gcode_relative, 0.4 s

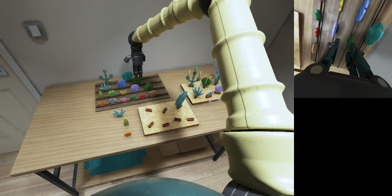R 892 -231 134, -1 0 -100, 100 -5 -1, 28. Base. Camera 128 -26 701, 66 -23 -71, -33 -94 0

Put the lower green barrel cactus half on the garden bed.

G91 G1 X21.3 Y13.3 Z-11.1 A-0.2 B0.1 C-1.6 S28.5
